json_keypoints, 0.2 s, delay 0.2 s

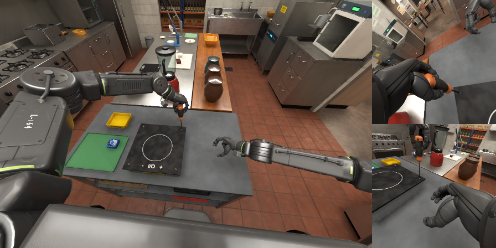R 418 -116 173, -13 51 -85, 97 25 1, 44, tips 12 11 104, 20 67 105, 5 68 105, -8 34 55, -18 33 50. L 584 81 253, 0 3 -100, -43 90 3, 26, tips 12 -18 105, 20 -57 105, 6 -57 105, -9 -36 47, -18 -35 43. Base. Head 6 51. Camera 129 8 722, 62 6 -78, 10 -99 0
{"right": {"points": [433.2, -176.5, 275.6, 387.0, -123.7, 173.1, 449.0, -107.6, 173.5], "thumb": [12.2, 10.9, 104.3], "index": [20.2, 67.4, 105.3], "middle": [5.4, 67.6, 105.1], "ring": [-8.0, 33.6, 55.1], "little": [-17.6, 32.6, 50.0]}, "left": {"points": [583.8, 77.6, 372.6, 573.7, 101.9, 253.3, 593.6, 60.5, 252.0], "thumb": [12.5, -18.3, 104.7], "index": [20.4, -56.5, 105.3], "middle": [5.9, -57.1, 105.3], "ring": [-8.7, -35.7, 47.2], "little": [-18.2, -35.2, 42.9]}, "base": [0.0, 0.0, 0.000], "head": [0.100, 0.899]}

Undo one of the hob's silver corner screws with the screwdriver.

{"right": {"points": [433.8, -177.8, 275.2, 387.5, -124.9, 172.7, 449.7, -108.8, 173.1], "thumb": [12.0, 10.8, 104.2], "index": [20.2, 67.6, 105.3], "middle": [4.9, 67.3, 105.0], "ring": [-8.0, 33.7, 54.9], "little": [-17.9, 33.1, 49.5]}, "left": {"points": [582.2, 78.2, 371.2, 566.4, 85.3, 251.4, 595.1, 72.4, 251.0], "thumb": [14.1, -39.1, 98.8], "index": [18.3, -45.8, 102.1], "middle": [5.1, -48.3, 102.1], "ring": [-8.9, -35.1, 47.0], "little": [-17.9, -35.3, 42.8]}, "base": [-0.1, 0.3, 0.000]}
